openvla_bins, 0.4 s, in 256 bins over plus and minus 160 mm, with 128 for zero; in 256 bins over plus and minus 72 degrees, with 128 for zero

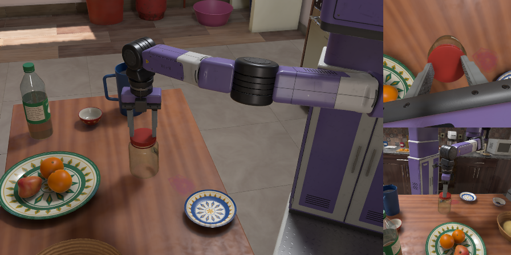R -146 13 1380, -3 81 58, 100 2 3, 55. Camera 964, 3 -82 -58

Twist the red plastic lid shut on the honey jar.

128 131 131 126 180 165 128
